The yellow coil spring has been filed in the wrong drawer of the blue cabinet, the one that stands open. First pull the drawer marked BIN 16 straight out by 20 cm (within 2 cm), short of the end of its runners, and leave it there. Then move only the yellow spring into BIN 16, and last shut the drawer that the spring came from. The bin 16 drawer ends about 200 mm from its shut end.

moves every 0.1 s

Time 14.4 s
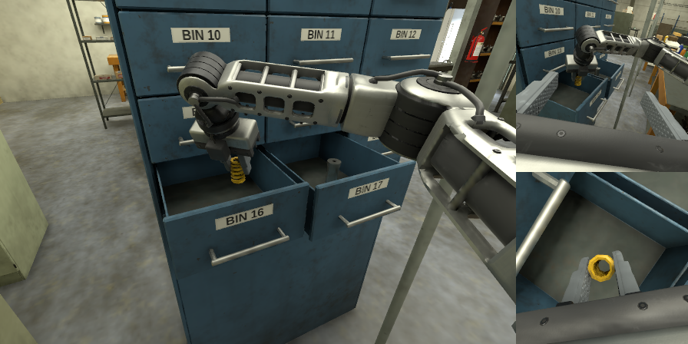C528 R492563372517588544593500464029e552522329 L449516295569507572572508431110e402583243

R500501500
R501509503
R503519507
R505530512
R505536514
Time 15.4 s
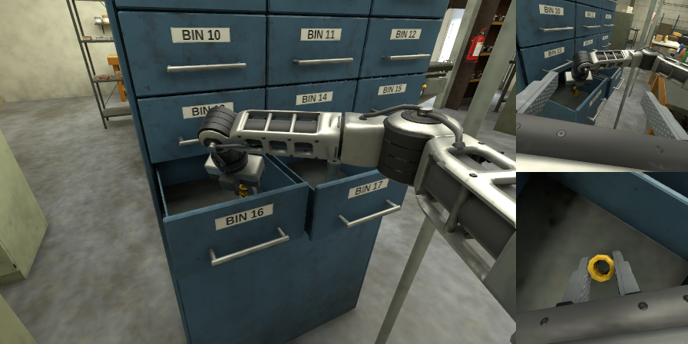C528 R495584380517588544593500464029e553532330 L449516295569507572572508431110e402583243

R502512506
R502511505
R502509505
R502506503
R500502501500500500518
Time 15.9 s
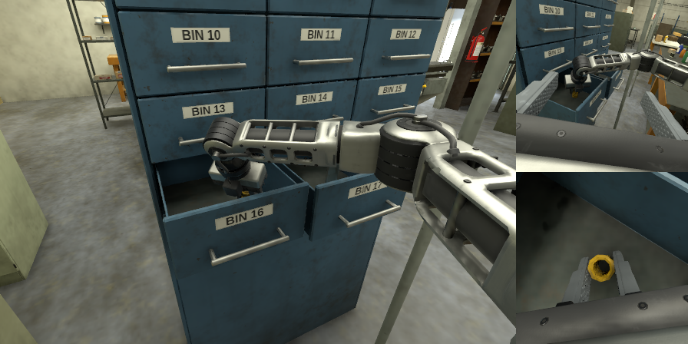C528 R496589383517588544593500464029e553534330 L449516295569507572572508431110e402583243

hold
hold
hold
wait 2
R498491495
R496480490
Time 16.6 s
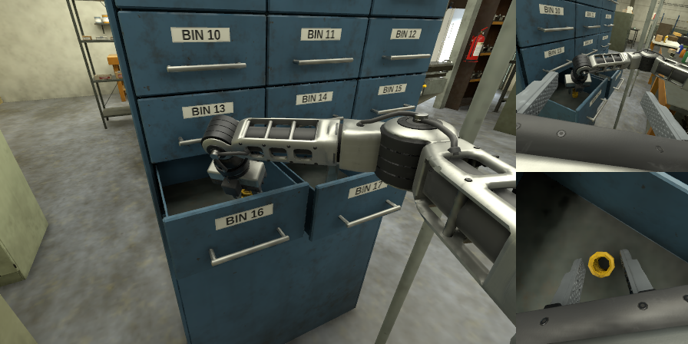C528 R495586381517588544593500464047e553534330 L449516295569507572572508431110e402583243

R494468484
R494459480
R497453481500500501500
R503452484500500502500
R516457486499499503500
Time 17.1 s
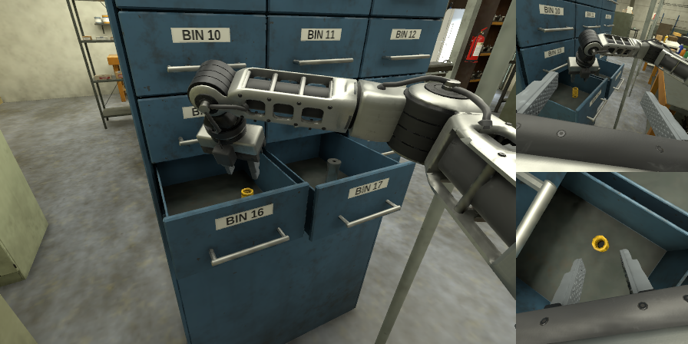C528 R495563372514588544594502465047e555524329 L449516295569507572572508431110e402583243

R528465487499498504487
R540479487500498504500
R547492488500497505488
R550499489500497505500
R550501489500498505492
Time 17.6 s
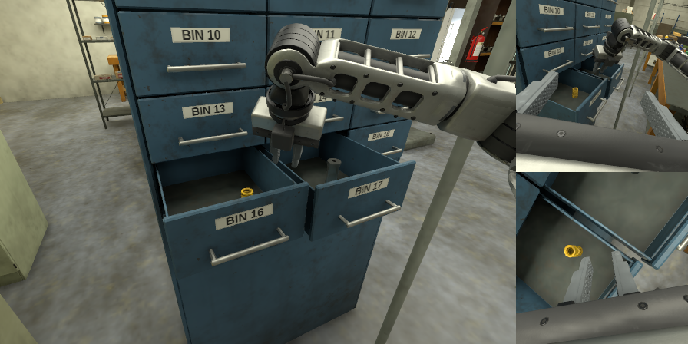C528 R518555365504589545595511470019e580522322 L449516295569507572572508431110e402583243

R550501488500498505500
R550501488500497505492
R551500488500497505500
R550501489500498505489
R549503490500498505500
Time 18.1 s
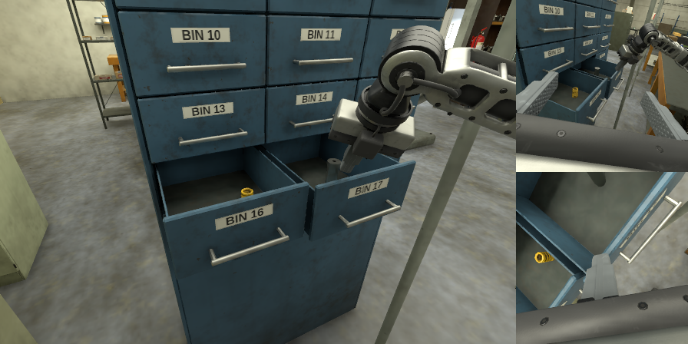C528 R546555359493588546594521474000e607530303 L449516295569507572572508431110e402583243

R548509491500497505500
R541521496500497506500
R532532502500497507500
R519537506500497505500
R509536509500498503500
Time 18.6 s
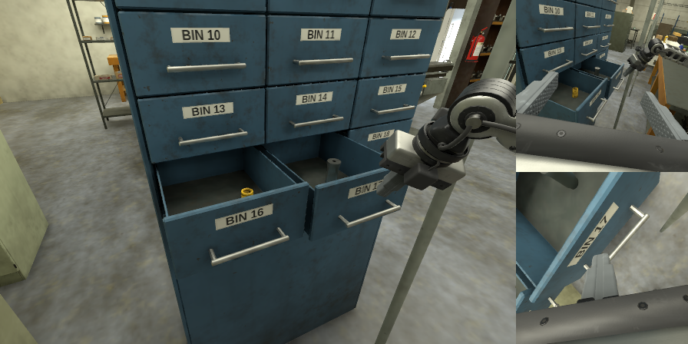C528 R563570358481587546593531480000e620536281 L449516295569507572572508431110e401583243

R502529510500499502500
R498521509
R498511506
hold
hold
hold
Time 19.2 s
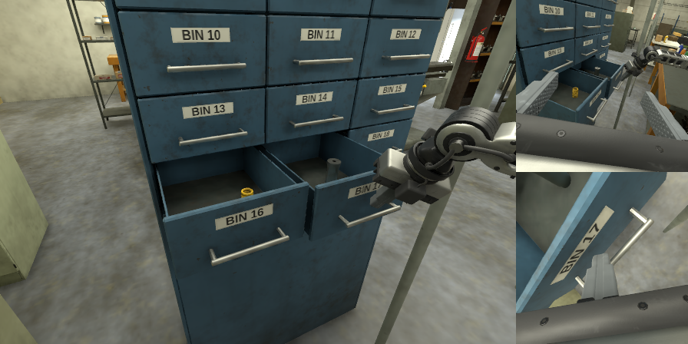C528 R563578362480587546593532481000e620536282 L449516295569507572572508431110e402583243

R499500500
hold
R498500505
R496500510501500501500
R493500515503500502500
R492500519506501502500
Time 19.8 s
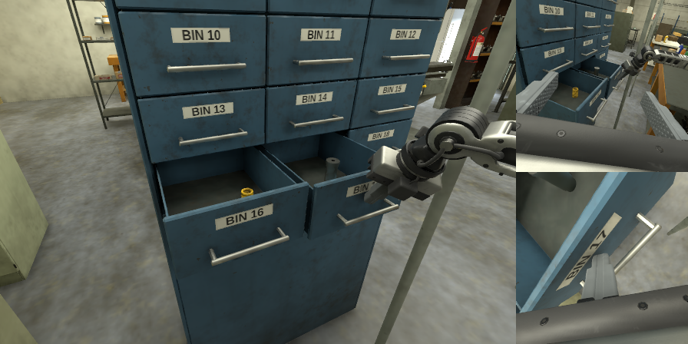C528 R560578367478585548592534481000e619535285 L449516295569507572572508431110e401583243

R487500528509500503500
R484500536511500505500
R482499541513500506500
R481499542514500506500
R481498543514500506500e487499522
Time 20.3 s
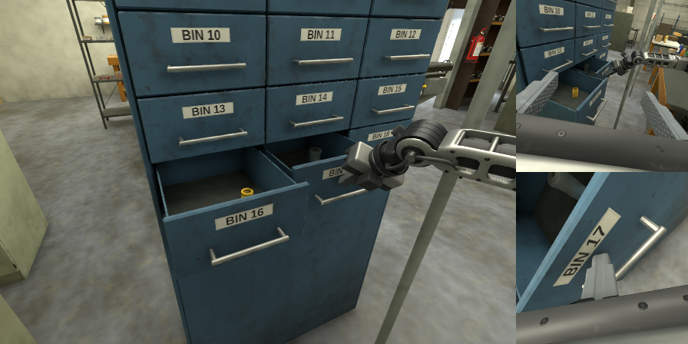C528 R551578386471570565588546490000e614536294 L449516295569507572572508431110e401583243

R481498543513500506500e484498523
R481498543513500506500e483500524
R482499541512500506500e481504524
R484498535510500505500e482504520
R487498528508500504500
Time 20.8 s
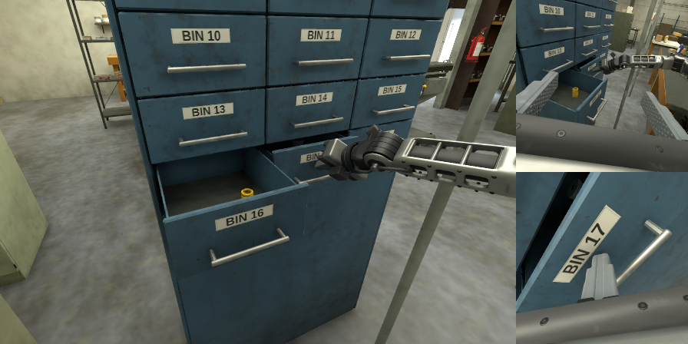C528 R543578406466553577584555500000e605537307 L449517295569507572572508431110e402583242

R491498520506500503500
R493499515504500502500
R495499512
R496499510501500500500
R497499507
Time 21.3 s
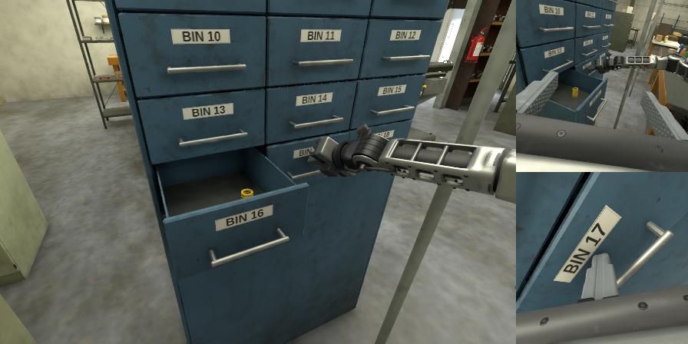C528 R539578415464547581582557504000e599539312 L449517295569507572572508431110e402583242

R498499504
R499499502
R499499502
R499499502
R499499502
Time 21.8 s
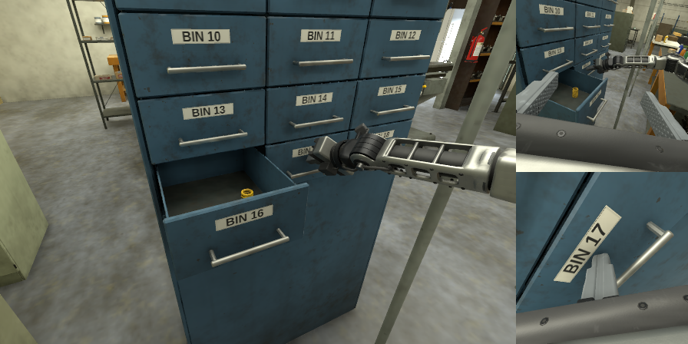C528 R538578416464547581582557504000e598539313 L449517295569507572572508431110e402583242

hold
hold
R503497493500500500510
R508494483500500500533
R515493470
R518491461500500500532
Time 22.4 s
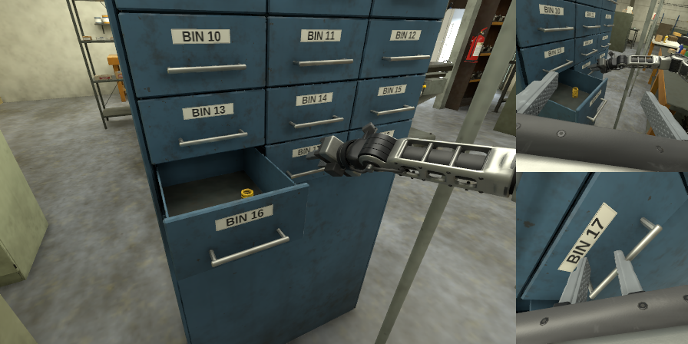C528 R542576409464547581582557504033e604538307 L449517295569507572572508431110e402583242

R519490457
R519490457499500500517
R515493466
R510495477
R505499488
